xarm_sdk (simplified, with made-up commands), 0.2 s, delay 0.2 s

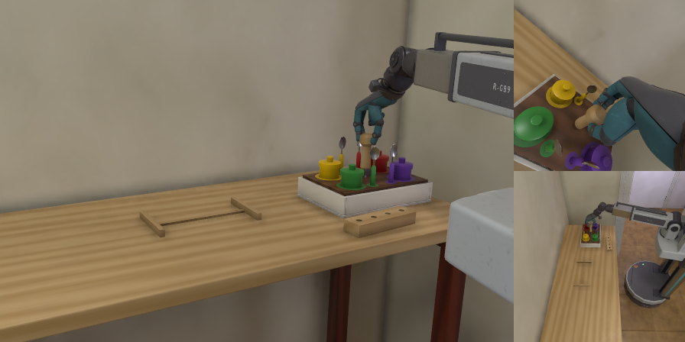R 771 -13 166, 0 0 -100, 98 19 0, 30, tips 14 23 121, 24 68 123, 6 68 123, -8 28 64, -17 31 56. Base. Camera -520 707 464, 92 -30 -26, -31 -95 2
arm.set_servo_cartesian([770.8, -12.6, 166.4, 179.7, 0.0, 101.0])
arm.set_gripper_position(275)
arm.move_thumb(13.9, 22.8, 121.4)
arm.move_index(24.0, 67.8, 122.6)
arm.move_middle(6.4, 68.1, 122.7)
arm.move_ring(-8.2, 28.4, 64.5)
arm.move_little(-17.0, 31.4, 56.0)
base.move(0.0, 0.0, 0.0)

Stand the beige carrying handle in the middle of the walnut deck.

arm.set_servo_cartesian([770.8, -12.7, 163.6, 179.7, 0.0, 101.0])
arm.set_gripper_position(142)
arm.move_thumb(17.0, 49.7, 111.5)
arm.move_index(21.8, 53.1, 118.7)
arm.move_middle(5.9, 53.7, 117.4)
arm.move_ring(-8.3, 28.5, 63.2)
arm.move_little(-16.6, 31.5, 56.6)
base.move(0.1, -0.1, 0.0)
